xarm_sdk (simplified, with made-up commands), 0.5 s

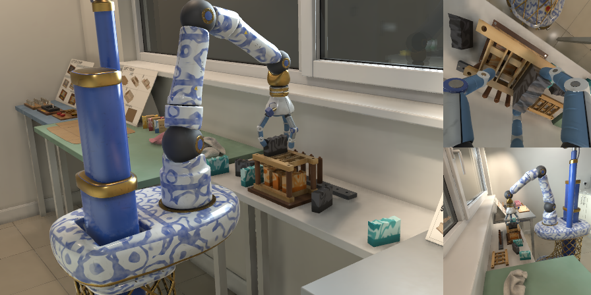R 445 50 176, 0 0 -100, 0 100 0, 86, tips 0 -50 146, 45 25 146, -45 26 147. Base. Camera -615 -1195 627, 53 80 -27, 82 -57 -5
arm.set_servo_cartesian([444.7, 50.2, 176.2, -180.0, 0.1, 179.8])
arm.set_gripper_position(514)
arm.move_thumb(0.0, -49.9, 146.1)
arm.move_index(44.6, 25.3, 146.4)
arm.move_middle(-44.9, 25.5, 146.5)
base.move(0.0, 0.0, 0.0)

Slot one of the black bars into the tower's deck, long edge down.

arm.set_servo_cartesian([443.6, 49.6, 173.9, -180.1, 0.1, 179.8])
arm.set_gripper_position(587)
arm.move_thumb(0.0, -66.4, 145.9)
arm.move_index(43.8, 34.0, 147.6)
arm.move_middle(-43.1, 33.1, 147.8)
base.move(-0.1, 0.0, 0.0)
